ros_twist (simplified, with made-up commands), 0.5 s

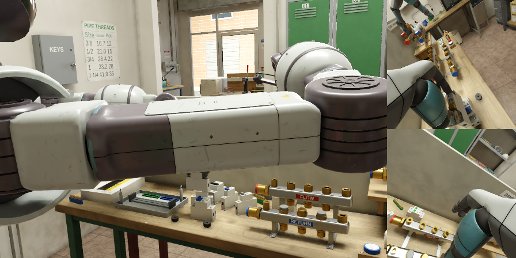R 812 -331 1183, 0 -1 -100, 100 0 0, 119, tips 21 -14 152, 30 130 154, 6 130 155. L 727 6 1053, 0 2 -100, -26 97 2, 22, tips 22 -30 153, 23 -89 154, 9 -56 79. Base. Camera -168 -745 1421, 75 64 -19, 64 -77 -5

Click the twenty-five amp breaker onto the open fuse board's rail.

right_twist: {linear: {x: 0.000, y: 0.000, z: 0.000}, angular: {x: 0.00, y: 0.00, z: 0.00}}
right_gripper: {position: 0.119}
right_thumb: {thumb_x: 0.000, thumb_y: 0.000, thumb_z: 0.000}
right_index: {index_x: 0.000, index_y: 0.000, index_z: 0.000}
right_middle: {middle_x: 0.000, middle_y: 0.000, middle_z: 0.000}
left_twist: {linear: {x: -0.004, y: 0.071, z: -0.016}, angular: {x: -0.01, y: -0.01, z: 0.70}}
left_gripper: {position: 0.006}
left_thumb: {thumb_x: 0.000, thumb_y: 0.000, thumb_z: 0.000}
left_index: {index_x: 0.000, index_y: 0.000, index_z: 0.000}
left_middle: {middle_x: 0.000, middle_y: 0.000, middle_z: 0.000}
cmd_vel: {linear: {x: 0.000, y: 0.000}, angular: {z: 0.000}}
